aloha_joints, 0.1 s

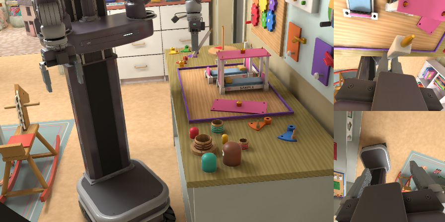R joints 15 11 27 124 0 18 -15, 323 -258 254, 0 0 -100, 0 -100 0, 94. L joints 74 -6 67 106 33 22 -47, 166 387 197, 17 -13 -98, 83 -51 22, 11. Torso joints 781. Base. Camera 1413 -531 667, -77 46 -45, 54 84 -7
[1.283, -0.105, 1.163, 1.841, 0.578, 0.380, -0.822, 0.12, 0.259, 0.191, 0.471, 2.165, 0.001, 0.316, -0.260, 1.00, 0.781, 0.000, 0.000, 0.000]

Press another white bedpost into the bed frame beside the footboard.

[1.439, -0.063, 1.166, 1.789, 0.598, 0.453, -1.245, 0.00, 0.258, 0.184, 0.467, 2.169, 0.001, 0.323, -0.259, 1.00, 0.778, 0.000, 0.000, 0.000]
